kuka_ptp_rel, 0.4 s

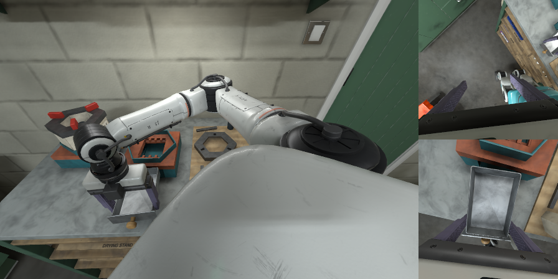R joints 80 44 -88 113 -99 88 124, 409 -171 883, 0 0 -100, -82 -57 0, 110. L joints -8 136 38 96 -40 104 -149, 348 310 1255, 0 0 -100, 0 -100 0, 128. Torso joints 374. Base. Head -62 41. Camera 110 -74 1351, 35 -66 -66, -88 -47 0

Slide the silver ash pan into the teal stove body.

R: PTP_REL {A1 -2.99, A2 -0.38, A3 -1.66, A4 -1.21, A5 -3.39, A6 -2.76, A7 -0.34}
R: GRIP(100.0)
